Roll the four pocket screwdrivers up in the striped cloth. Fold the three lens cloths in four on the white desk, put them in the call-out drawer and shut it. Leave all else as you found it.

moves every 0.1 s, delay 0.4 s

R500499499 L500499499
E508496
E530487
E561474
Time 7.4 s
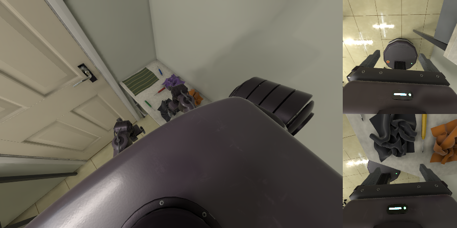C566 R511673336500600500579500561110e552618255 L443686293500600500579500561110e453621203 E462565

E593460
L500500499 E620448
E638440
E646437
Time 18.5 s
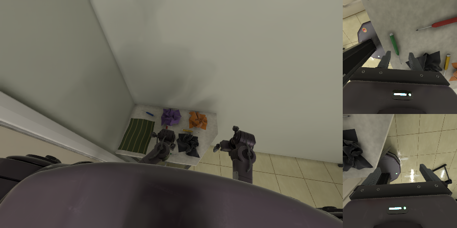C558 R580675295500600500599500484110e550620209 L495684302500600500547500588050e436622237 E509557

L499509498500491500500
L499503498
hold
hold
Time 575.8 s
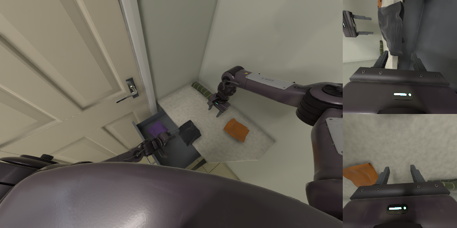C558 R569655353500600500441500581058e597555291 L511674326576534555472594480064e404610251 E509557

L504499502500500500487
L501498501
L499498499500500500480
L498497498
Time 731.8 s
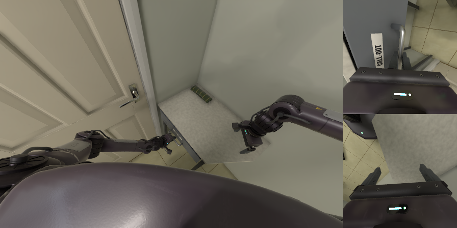C558 R590646302500600500507500600110e629548247 L508713332559569543444573460012e421607286 E509557

L509500507
L509500507
L507499506
hold
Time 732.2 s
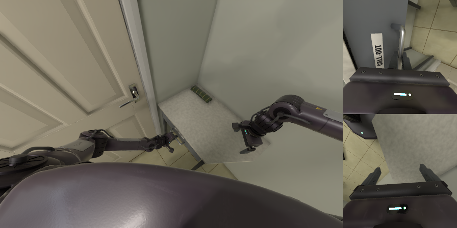C558 R590646302500600500507500600110e629548247 L511713334559569543445573460012e423608286 E509557

hold
hold
L506499506
L508499507
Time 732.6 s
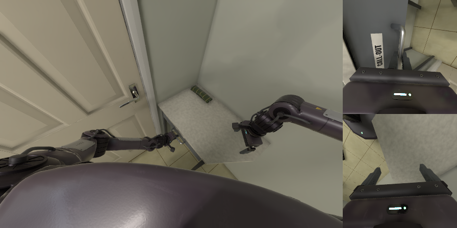C558 R590646302500600500507500600110e629548247 L512713335559569543444573460012e425608287 E509557

hold
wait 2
L506499505e507500504
L504499504
L502499503
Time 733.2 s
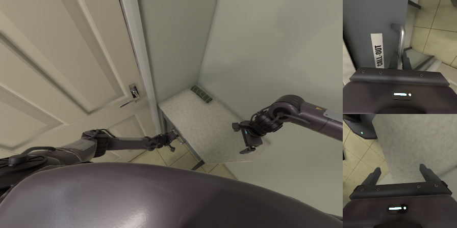C558 R590646302500600500507500600110e630548248 L512713336559569543444573460012e425608287 E509557

L501499502501500499508
L501499501
L501499501501500500510
L501499501500500500508
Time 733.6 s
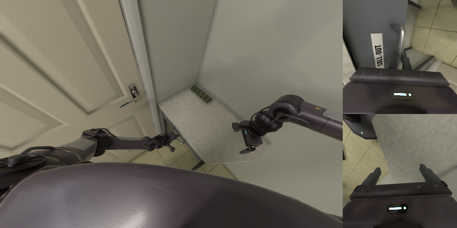C558 R590646302500600500507500600110e629548247 L512713335559569543444573460012e425608287 E509557

hold
hold
L498499499501500499508
hold
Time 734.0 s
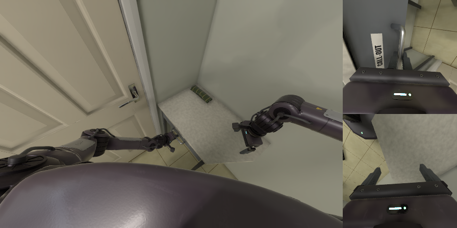C558 R589646301500600500507500600110e629548246 L512713335559569543444573460021e424607287 E509557

L498500499500500500500
hold
hold
hold
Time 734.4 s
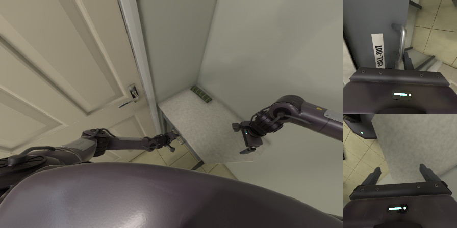C558 R589646301500600500507500600110e629548246 L512713335559568543445573460020e424608287 E509557

hold
hold
L498498499
L495494496
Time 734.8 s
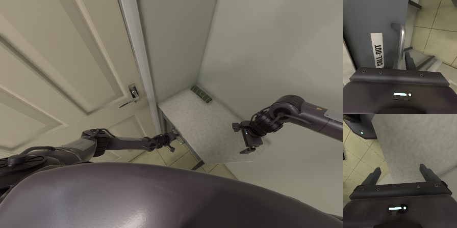C558 R589646301500600500507500600110e629548246 L512713335559568543445573460030e424608287 E509557

L490489493
L488487491
L488487491
L489487491
L488485491500500500522
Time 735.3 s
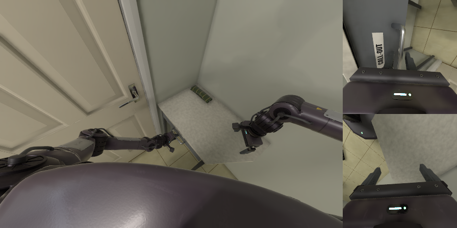C558 R589646301500600500507500600110e629548246 L510711334559568543445573460030e423607287 E509557

L485478487499500502500
L483470482498500503540
L483467480497500503540
L482467479497500504540
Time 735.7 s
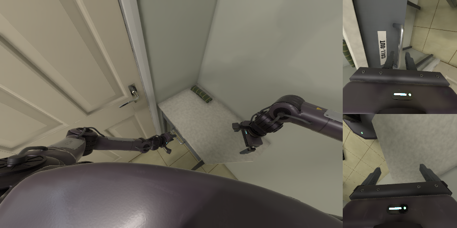C558 R589646301500600500507500600110e629548246 L505705330559568543445573460030e414603286 E509557

L482466480497500504540
L483466480497501504540e476474497
L483467480497501504532
L484470481497500504500
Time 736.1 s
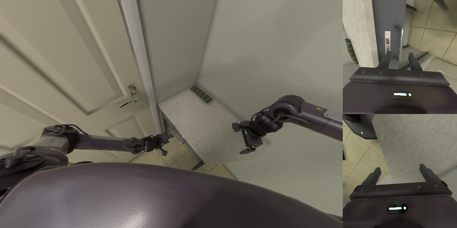C558 R589646301500600500507500600110e629548246 L498692322555573541441569457056e402595285 E509557

L490481488
hold
hold
L500500500
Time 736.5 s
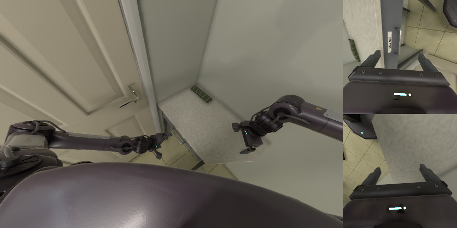C558 R589646301500600500507500600110e629548246 L490678314551578537437563455110e390584283 E509557

hold
hold
hold
hold
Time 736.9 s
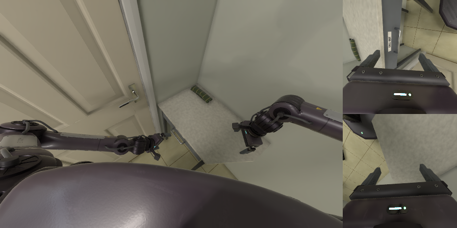C558 R589646301500600500507500600110e629548246 L489675312550579536436562454110e387581281 E509557

hold
hold
hold
hold
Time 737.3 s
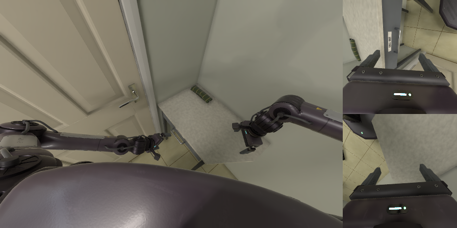C558 R589646301500600500507500600110e629548246 L489675312550579536436562454110e387581281 E509557

hold
hold
hold
hold
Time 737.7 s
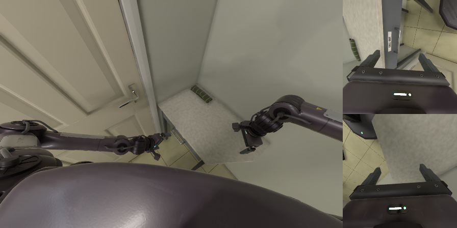C558 R589646301500600500507500600110e629548246 L489675312550579536436562454110e387581281 E509557

done
